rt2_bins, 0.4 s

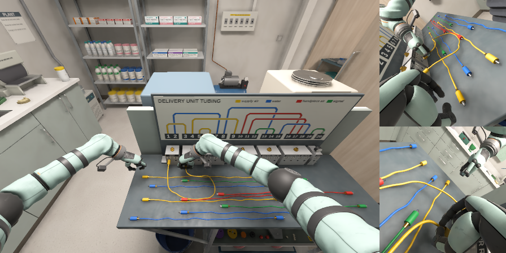R 492 21 43, 0 0 -100, 5 100 0, 0, tips 15 31 90, 16 45 91, 5 38 53. L 475 246 60, 0 0 -100, -15 99 0, 6, tips 15 -26 90, 15 -53 92, 6 -36 62. Base. Head 0 38. Camera 95 1 642, 77 0 -64, 0 -100 0

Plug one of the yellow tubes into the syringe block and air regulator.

0 133 128 129 128 128 128 255 128 128 128 128 128 128 128 128 128 128 128 128 128 128 128 236 128 128 128 128 128 128 128 128 128 128 128 128 128 128
